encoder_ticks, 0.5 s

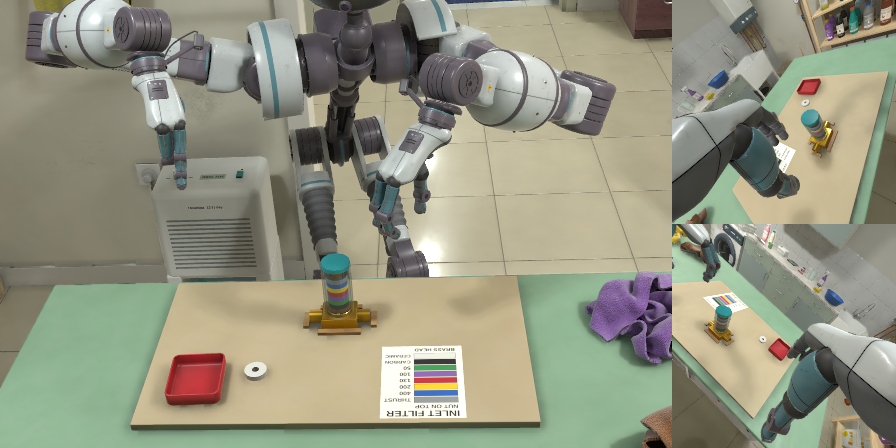R joints 43 107 20 118 98 -73 34, 603 -437 292, 0 0 -100, 100 0 0, 83, tips 21 -14 152, 22 126 154, 8 54 93. L joints 127 25 -64 89 83 -80 10, 806 -61 223, 0 1 -100, -60 80 1, 68, tips 21 -14 153, 33 -103 155, 9 -102 154. Torso joints 274. Camera 2145 -396 1103, -83 13 -54, 20 98 -8
2538,3269,2276,3385,3166,1215,2432,83,21,-14,152,22,126,154,8,54,93,3492,2330,1321,3058,2992,1134,2162,68,21,-14,153,33,-103,155,9,-102,154,274

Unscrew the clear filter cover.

2538,3266,2275,3387,3164,1216,2433,83,21,-14,152,22,130,153,8,55,93,3465,2231,1336,2944,3086,1134,1900,71,22,-12,153,33,-103,155,9,-104,155,276
